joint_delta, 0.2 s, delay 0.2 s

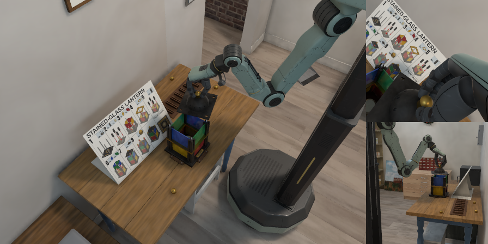R joints -47 16 130 -20 -113 18, 445 321 313, -1 0 -100, 96 27 -1, 15, tips 20 37 148, 31 70 150, 7 71 150, -13 52 67. Torso joints 748. Base. Camera -16 1113 1285, 34 -51 -79, -82 -57 1

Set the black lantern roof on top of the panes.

R382558374362492685485t501518495i498492497m500490496r500500500
